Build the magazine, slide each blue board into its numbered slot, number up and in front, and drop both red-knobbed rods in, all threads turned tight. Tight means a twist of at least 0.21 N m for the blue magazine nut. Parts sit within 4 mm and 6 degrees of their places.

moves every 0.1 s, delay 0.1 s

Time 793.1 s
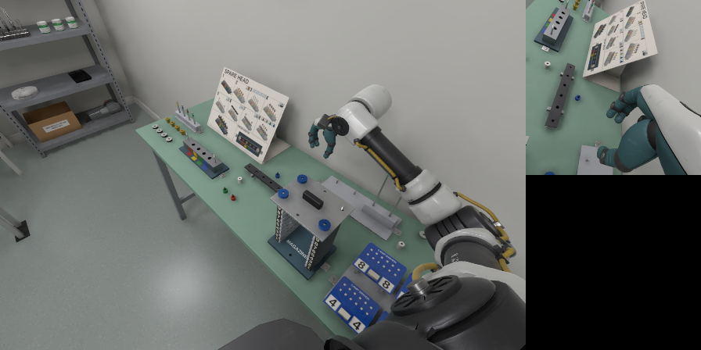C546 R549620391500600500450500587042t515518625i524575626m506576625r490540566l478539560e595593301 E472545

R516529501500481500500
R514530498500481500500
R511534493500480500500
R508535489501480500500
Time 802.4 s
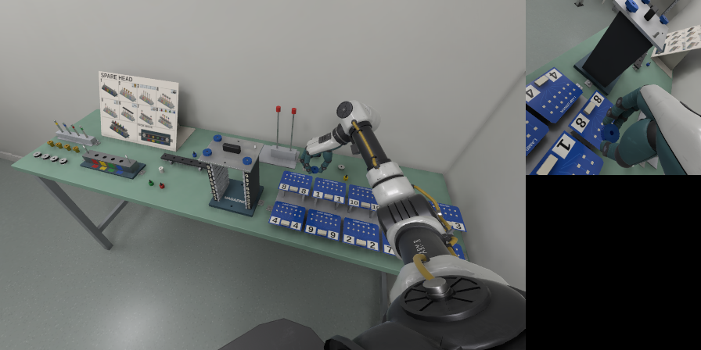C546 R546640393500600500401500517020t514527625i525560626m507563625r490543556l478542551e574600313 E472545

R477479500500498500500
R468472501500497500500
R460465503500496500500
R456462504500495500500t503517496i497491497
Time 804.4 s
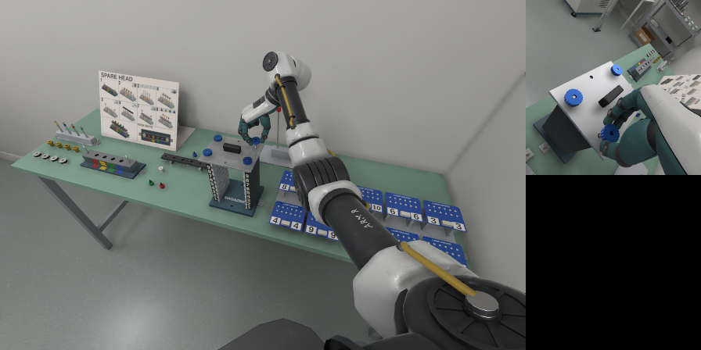C546 R497614398500600500400500494020t514527625i524561626m506563625r490543556l478542551e531588328 E472545

hold
R501498497
hold
hold
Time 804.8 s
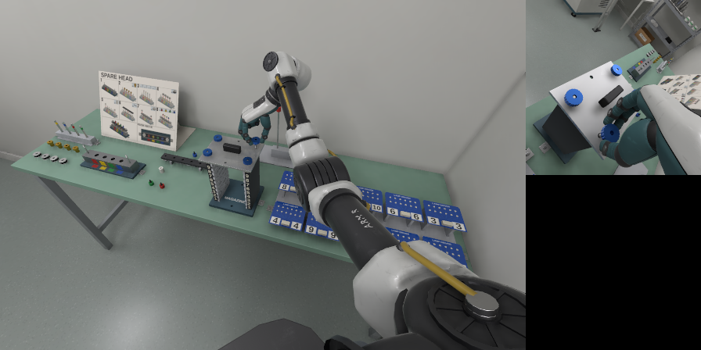C546 R498614398500600500400500494020t515527625i524561626m506563625r490543556l478542551e532588327 E472545

hold
R499500497
R498503497t501517495i499490497
R498505497
R499506498
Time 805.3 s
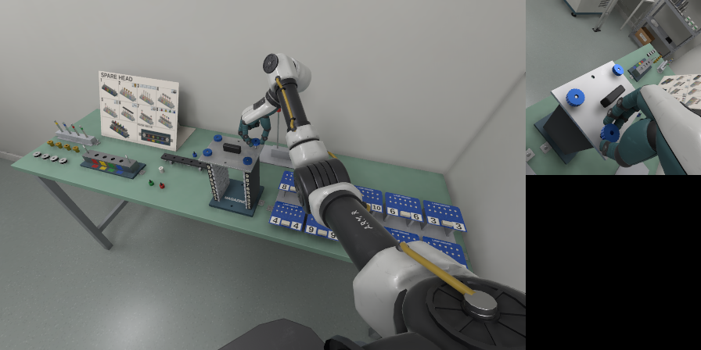C546 R497616398500600500400500494020t514528625i525561626m506564625r490543556l478542551e532589327 E472545

R500505498
R500504498
hold
hold
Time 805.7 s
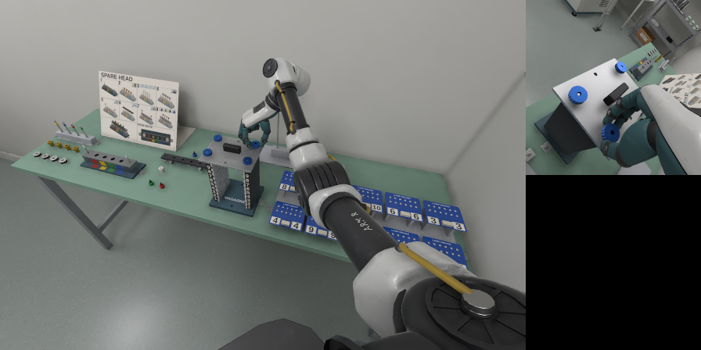C546 R497618398500600500400500494020t513528624i525561626m506564625r490543556l478542551e532590327 E472545

R500498499500501500500
R500498500500504500500
R500498500500514500500
R500498500500524500500
R500498499500538500500
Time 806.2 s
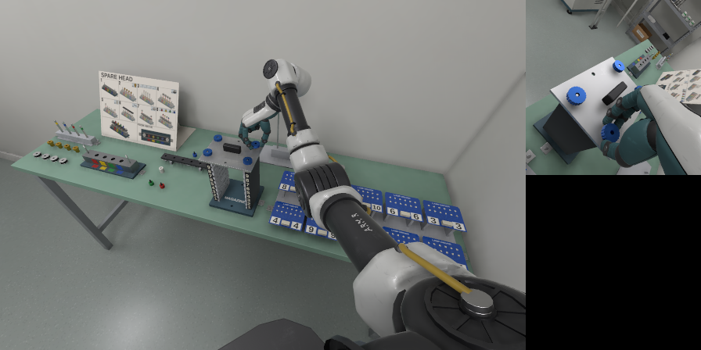C546 R497618398500600500400500506020t514528624i525561626m506564625r490543556l478542551e534595325 E472545

R500498499500547500500
R500498499501553500500
R500498499500553499500
R500498499500554499500t503516496i497489496m500492498
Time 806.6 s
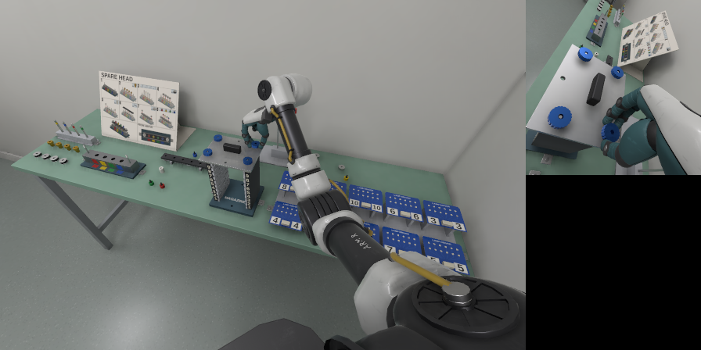C546 R497618398500600500424500565020t513528624i525561626m506565625r490543556l478542551e532608315 E472545

R501498499500553500500
R501498499501554499500
R501498498500553499500
R501498498500554499500
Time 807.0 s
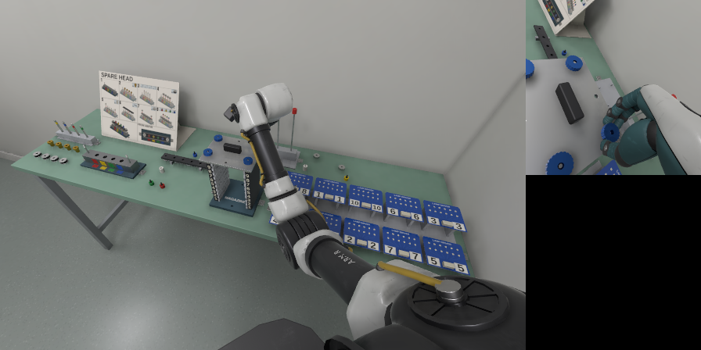C546 R497618398499600500486500599020t514528625i525562626m506564626r490543556l478542551e518611309 E472545

R501498498500554499500
R501498498500553499500
R501498498499554499500
R501498498499553499500
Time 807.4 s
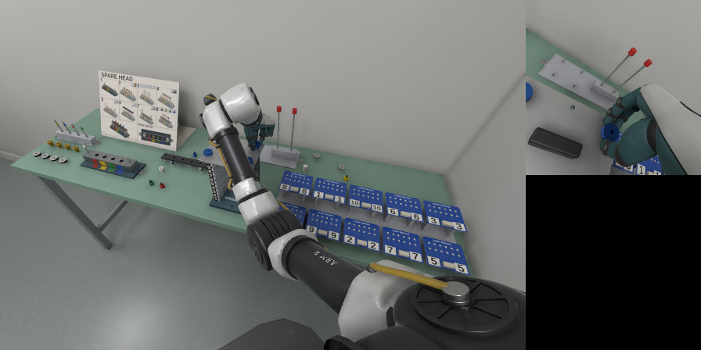C546 R498618398499600501556500583020t515528625i525562626m506564626r490543556l478542551e506603310 E472545

R501498497499551499500
R501498497500544499500
R500498497500535500500
R500498497499520500500
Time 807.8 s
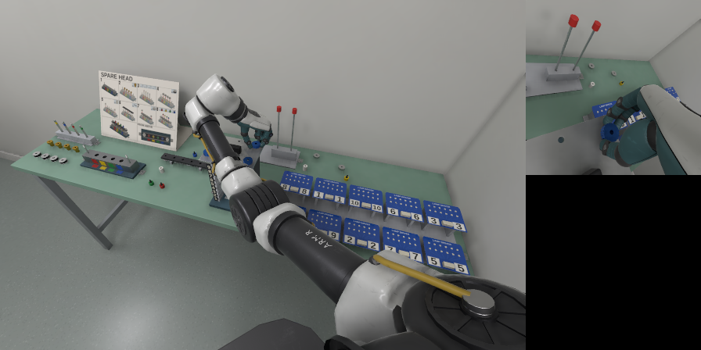C546 R498618398500600501595499532020t515528625i525562626m506564626r490543556l478542551e501587317 E472545

R500498497499508500500
hold
hold
R500498497499496501500t501513497i498491497m500494498
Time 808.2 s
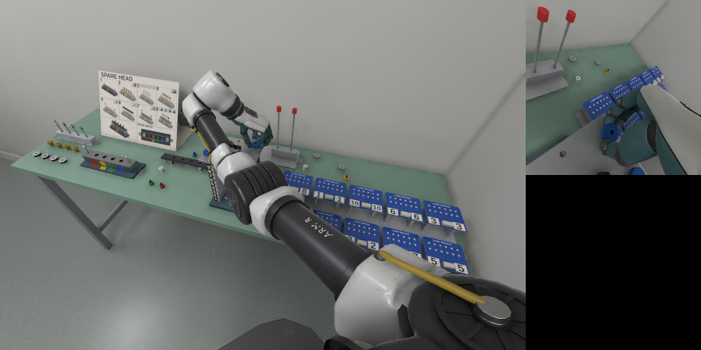C546 R498618398501600501598499520020t515528625i525562626m506564626r490543556l478542551e500583318 E472545

R500498497499491501500t500505499i499496499m500498499
R500498497500482500500t500499500i500501500m500501500
R500498497500472500500t500497500i500503500m500503500
R500499497500460500500t499495500i500505500m500505500
